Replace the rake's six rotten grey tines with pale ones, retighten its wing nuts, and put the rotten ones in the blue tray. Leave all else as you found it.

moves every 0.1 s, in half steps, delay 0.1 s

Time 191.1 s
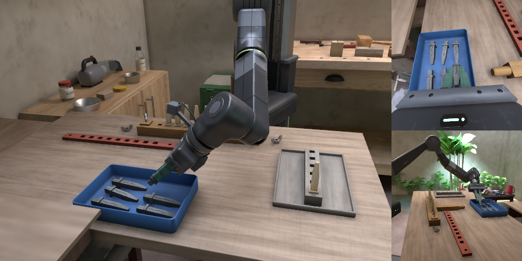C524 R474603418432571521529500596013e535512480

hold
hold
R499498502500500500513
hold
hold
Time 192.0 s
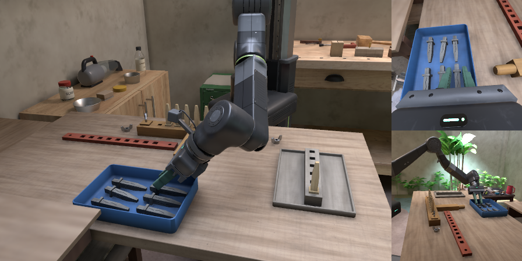C524 R474605418432571520529500596026e535513479

R508438500490500475500
R518408501488506461500
R537402500485516455500
R568414493482532458500
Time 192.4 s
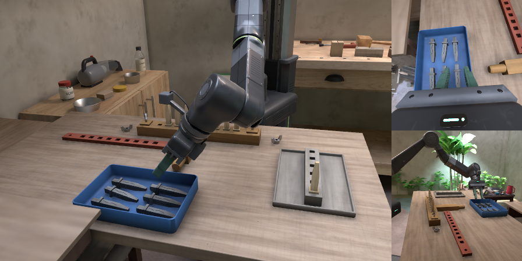C524 R477591418449585517532500595034e533501487

R596436491483546464500
R615466488486556474500
R621488489489562480500
R623498488487564486500
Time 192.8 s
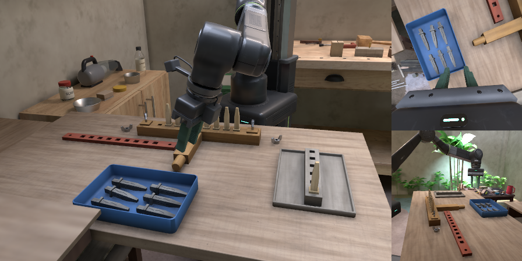C524 R498580415476595518562501578034e539498489

R623500488487566488500
R622500485486566490500
R621500483486564492500
R621500483485564494500
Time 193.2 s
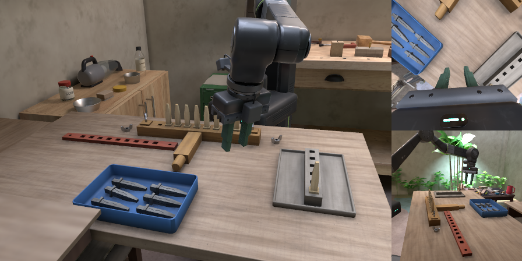C524 R524580411492598515592501540034e547496490

R620500485485564494500
R618502484485564496500
R612504485484562500500
R588514489487548501500
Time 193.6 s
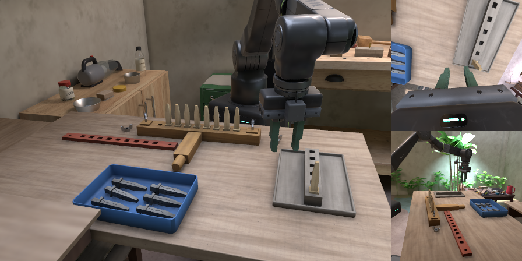C524 R550581407500600506600501493034e558494493

R560520493492534500500
R528516497496518499500
hold
R499498502498500499500
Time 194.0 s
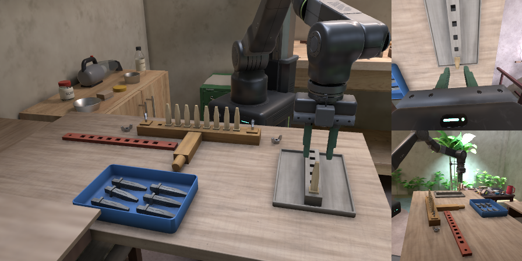C524 R561584405500600501596500472034e562494493

hold
hold
R501522502
R501548502
